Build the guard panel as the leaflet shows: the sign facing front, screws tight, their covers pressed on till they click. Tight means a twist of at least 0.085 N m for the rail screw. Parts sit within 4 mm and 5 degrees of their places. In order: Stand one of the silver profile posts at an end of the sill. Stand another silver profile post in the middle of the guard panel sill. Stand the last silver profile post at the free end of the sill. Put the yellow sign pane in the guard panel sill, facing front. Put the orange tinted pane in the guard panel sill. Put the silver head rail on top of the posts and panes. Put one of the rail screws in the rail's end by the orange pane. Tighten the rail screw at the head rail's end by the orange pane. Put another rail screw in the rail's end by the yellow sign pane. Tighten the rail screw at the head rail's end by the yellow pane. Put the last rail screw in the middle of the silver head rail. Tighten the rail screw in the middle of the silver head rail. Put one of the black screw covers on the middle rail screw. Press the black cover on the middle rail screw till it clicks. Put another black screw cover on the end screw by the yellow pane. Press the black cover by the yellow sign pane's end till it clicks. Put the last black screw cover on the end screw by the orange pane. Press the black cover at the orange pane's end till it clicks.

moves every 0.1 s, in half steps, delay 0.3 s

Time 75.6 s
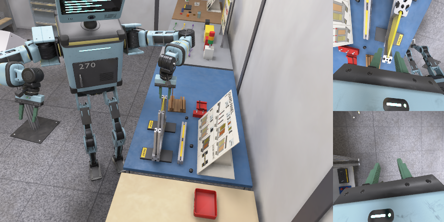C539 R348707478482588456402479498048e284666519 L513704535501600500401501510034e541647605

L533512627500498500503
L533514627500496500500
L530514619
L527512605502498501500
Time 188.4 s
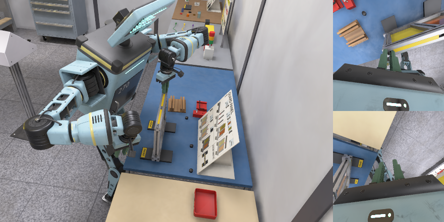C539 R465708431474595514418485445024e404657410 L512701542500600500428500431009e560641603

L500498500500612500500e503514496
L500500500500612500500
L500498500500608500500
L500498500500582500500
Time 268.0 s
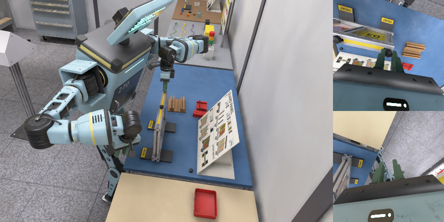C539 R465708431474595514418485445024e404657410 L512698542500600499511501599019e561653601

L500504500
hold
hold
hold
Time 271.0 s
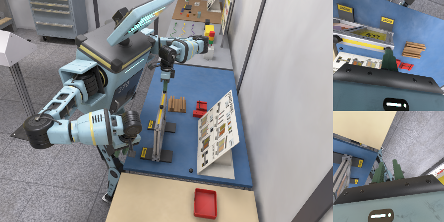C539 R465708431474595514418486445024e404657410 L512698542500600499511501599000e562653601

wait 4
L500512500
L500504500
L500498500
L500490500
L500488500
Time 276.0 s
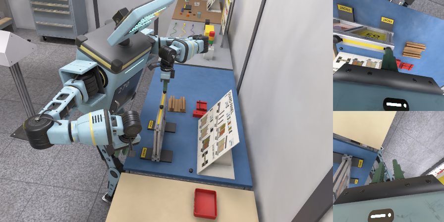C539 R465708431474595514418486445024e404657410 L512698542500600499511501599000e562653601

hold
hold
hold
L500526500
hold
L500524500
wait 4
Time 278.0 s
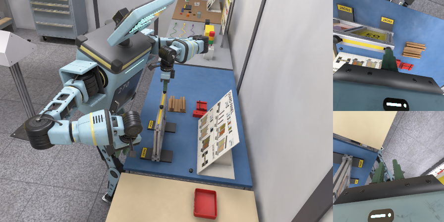C539 R466708431474595514418486445024e405657409 L512698542500600499511501599000e562653601

R606556530497492490503 L541482535507488492500
R613558531496492488500e607508507 L560496554510480485500e492474567
R614558533495492487503 L575510569512474480500e488472585
R612556534495490487500 L585518580512472476500e480472596
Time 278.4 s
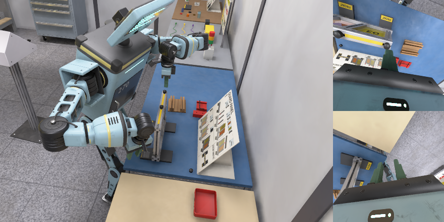C539 R480716435478597511420489442030e419658408 L514692544502600501508499600000e561649603

R610558533494490489503 L589524584512470476500e476482596
R613558531494492489500 L591522583510470472500e471484592
R614560533496492488504 L593524582510470472500e472502580
R616556532495492487500 L591522583508470471500e470518577
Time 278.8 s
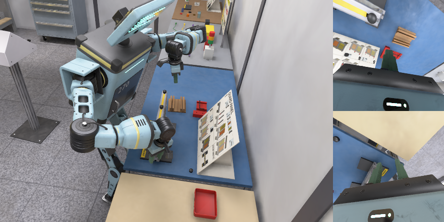C539 R505728443485599508423494436036e442661411 L530693558515598510490491599000e558644620

R611556530494490488500 L592524585507470469500
R600548527494492488500 L592522585506472468500
R585542523495494491500 L591522583506472468500
R558528515496496493500 L591520583505474466500
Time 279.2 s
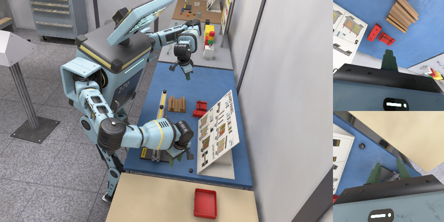C539 R529741450492600504427497432043e464667421 L549698576530593522465489593000e552644639

R534516509497496495506 L590520582503476467500
R517508502 L579518574502478470500
R509506500 L566514561501482472500
R504504500501500497497 L546510541501488479500
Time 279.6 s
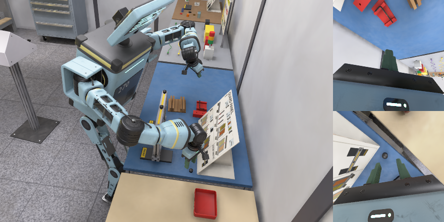C539 R547750455498600500430499428043e478673433 L569703595545583533445496583000e545652654

R503502501 L531506524501494488500
R500500500500500500500 L515504510501498493500
L507502505500498496500
L504502503
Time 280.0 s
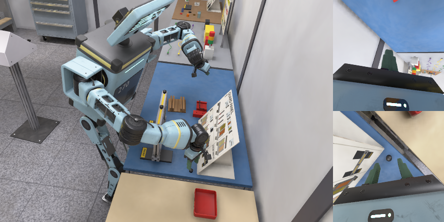C539 R550751455500600500431500428048e479674434 L583706608555573541434507575000e538657661

hold
hold
hold
hold
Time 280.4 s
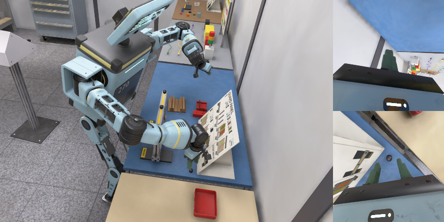C539 R550751455500600500431500428046e479674434 L586707610556571542434509574000e538657662

R500508500
R499516498
R497528499
R497534499
R497536499
R500532500
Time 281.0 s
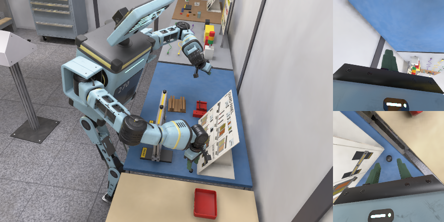C539 R549753455500600500431500428046e479675435 L586707610557571542434509574000e538657662

R500526500
R500516500
R500508500
hold
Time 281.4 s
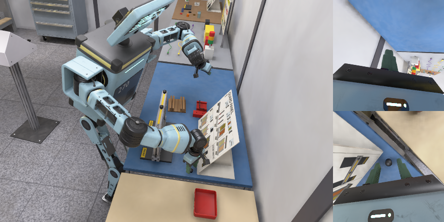C539 R549760455500600500431500428046e480679436 L586707610557571542434509574000e538657662

hold
R500500500500502500460
R500500500500502500460
R500500500500500500460
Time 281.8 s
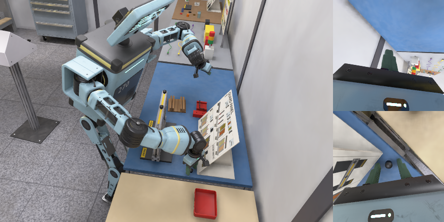C539 R549762455500600500431500428046e480680437 L586707610557571542434509574000e538657662

R500500500500500500472
hold
hold
hold
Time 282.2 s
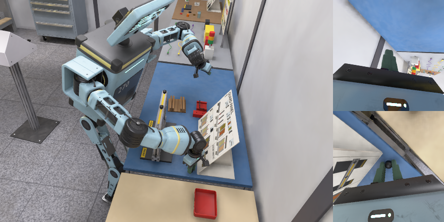C539 R549762455500600500431500428019e480680437 L586707610557571542434509574000e538657662

hold
R500494500
R500484500
R498466501500498500500
R495450503500496500500
R490428503500492500500
R485412506501486502500
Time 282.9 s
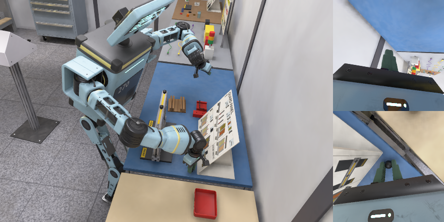C539 R549761455500600500430500428019e480679436 L586707610557571542434509574000e538657662

R480394508501482502500
R476386510501478502500e480436474
R473380509500476500500e478432475 Le499492498
R472380510501476502500e476436481
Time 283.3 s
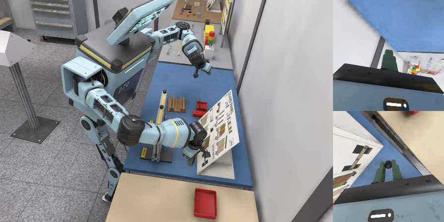C539 R547746456500600500435500424019e477671432 L586707610557571542434509574000e538657662

R472378512501476502500
R471382513501476502500 L500500500
R461394516501476502500
R448412521501476502500
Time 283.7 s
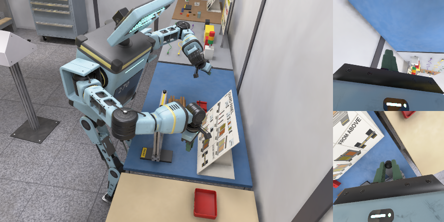C539 R542720458501600500449500414019e472657426 L586707610557571542434509574000e538656662

R429438528501476502500
R414462534501476502500
R404486537501476502500
R401502539501478502500e451492476
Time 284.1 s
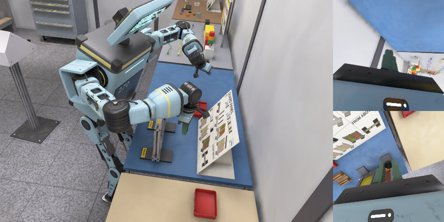C539 R533697461500600500466500406019e467647424 L586707610557571542434509574000e538656662

R416510533501482502500e461496482
R438514524501488502500
R464516514501494502500
R485512506
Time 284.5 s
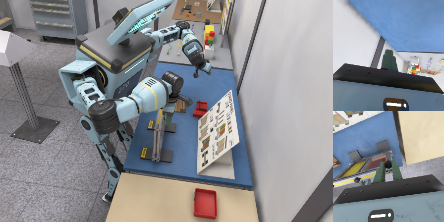C539 R513692469501600500483500402019e456644418 L586707610557571542434509574000e538656662

R496508502500498500500
R498504501
R498502501
hold
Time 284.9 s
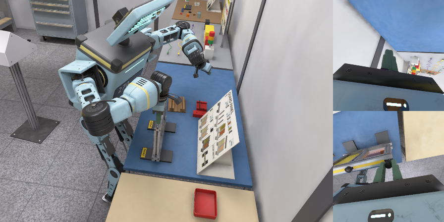C539 R504695472500600500488500401019e452645416 L586707610557571542434509574000e538656662

hold
hold
hold
R501504502
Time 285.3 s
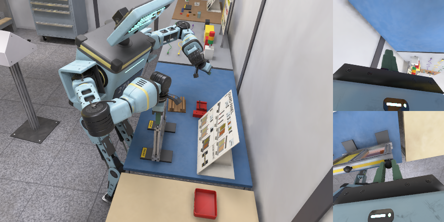C539 R504695473500600500489500401019e452645416 L586707610557571542434509574000e538656662

R501510502
R500514500
R500516500
R500516500
R500516500
R500512500
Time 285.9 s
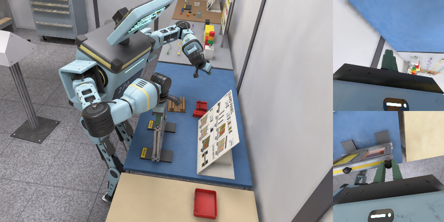C539 R504697473500600500489500401019e453646416 L586707610557571542434509574000e538656662

R500508500
hold
hold
hold
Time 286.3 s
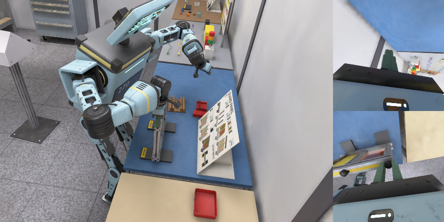C539 R504700473500600500489500401019e453648416 L586707610557571542434509574000e538656662

R500500500500500500514
R500500500500500500509
hold
hold
R500496500
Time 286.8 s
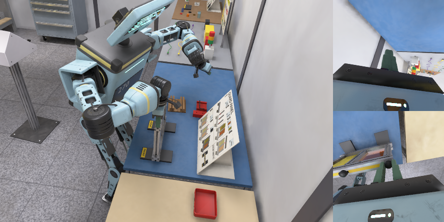C539 R504701473500600500489500401020e453648416 L586707610557571542434509574000e538656662

R500490500
R500484500
R499480503
R499484503
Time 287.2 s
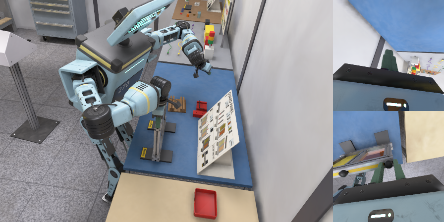C539 R504701473500600500489500401028e453648416 L586707610557571542434509574000e538656662

hold
hold
R500500500500500500472
hold
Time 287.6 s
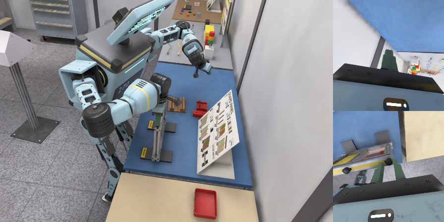C539 R504697473500600500489500401028e453646416 L586707610557571542434509574000e538656662

R500500500
hold
hold
hold
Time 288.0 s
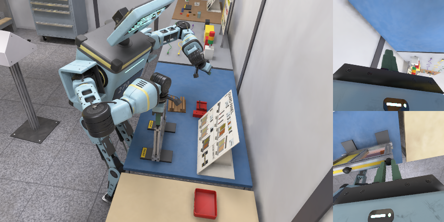C539 R504697473500600500489500401009e453646416 L586707610557571542434509574000e538656662

R500506500
R500514500
R500518500
R500518500
R500522500
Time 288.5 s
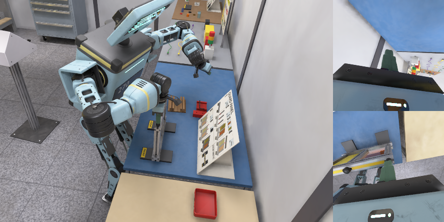C539 R504697473500600500489500401000e453646416 L586707610557571542434509574000e538656662

R500524500
R500526500
R500528500
hold
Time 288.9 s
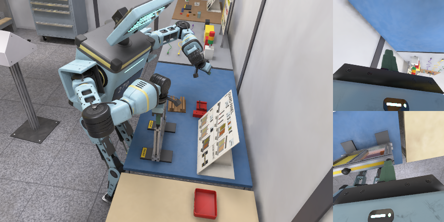C539 R504698473501600500489500401000e453647416 L585707610557571542434509574000e538656662

hold
R500526500
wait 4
R500528500
hold
hold
R502504499
R500506500
R500500500
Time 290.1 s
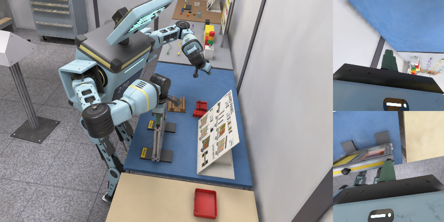C539 R504698473501600499489500401000e453647416 L585707610557571542434509574000e538656662

R496492500
R496476500
R492460497500500500514
R475450495501500502510
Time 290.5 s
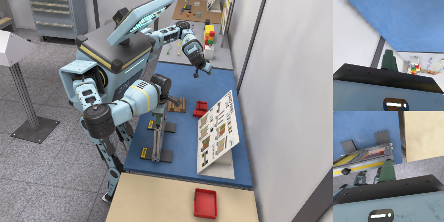C539 R504698473500600500489500401000e453647416 L586706610557571542434509574000e538656662

R457444491503500501525
R434442485
R416442481500500500523
R404442480
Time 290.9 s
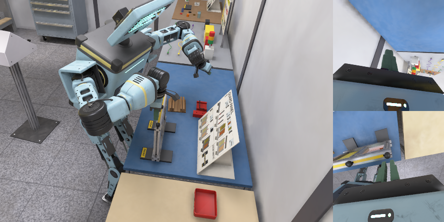C539 R500689472500600500489500401013e450644416 L586706610557571542434509574000e538656662

R399442480501500502516e409482486
R409448482e416488494
R424456484501500502505e428494497
R444470489
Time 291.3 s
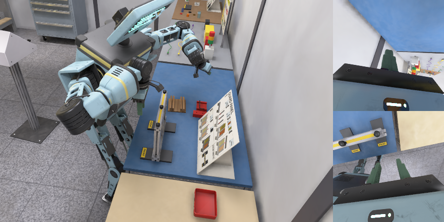C539 R482676468501600500489500401050e435640412 L586706610557571542434509574000e538656662

R464478492
R484490495
hold
R500500500
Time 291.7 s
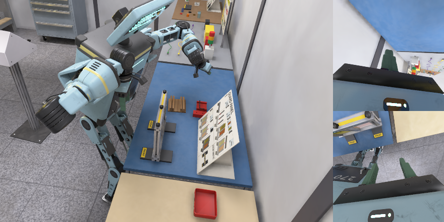C539 R467667465501600501489501401060e419638411 L586706610557571542434510574000e538656662

R500502500
hold
hold
L500500500500500500540
L500500500500500500540
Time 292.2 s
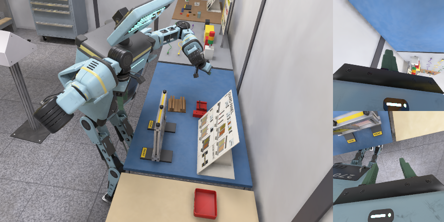C539 R466667465500600501489501401060e418639411 L586706610557571542434509574000e538656662

L500500500500500500540
L500502500500500500540
L500502500500500500532
hold
hold
